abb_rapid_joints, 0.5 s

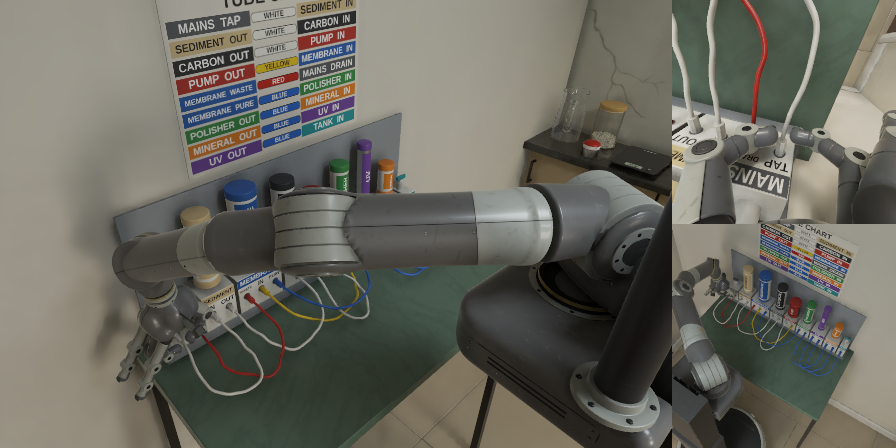R joints -64 82 -49 60 -116 -64 119, 629 418 934, 15 -15 -98, -17 97 -17, 13, tips 0 -19 158, 30 124 157, 0 17 160, -30 126 156. Torso joints 969. Base. Camera -139 623 1715, 65 -53 -55, -63 -78 0
MoveAbsJ [-64.1,82.1,-49.1,60.3,-116.1,-64.0,118.9], vmax, fine, tool0;
g_MoveTo 13.3;
Set_thumb [0.0,-19.3,157.6];
Set_index [30.3,124.2,157.3];
Set_middle [0.0,17.3,160.2];
Set_ring [-30.3,125.7,156.0];
Set_torso [968.9];
Set_base [0.0,0.0,0.0];

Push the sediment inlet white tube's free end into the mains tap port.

MoveAbsJ [-68.5,77.1,-49.6,68.4,-115.9,-63.2,117.1], vmax, fine, tool0;
g_MoveTo 18.7;
Set_thumb [0.0,-23.4,157.6];
Set_index [30.3,124.5,157.0];
Set_middle [0.0,21.3,160.2];
Set_ring [-30.3,124.1,156.9];
Set_base [0.1,0.0,0.0];
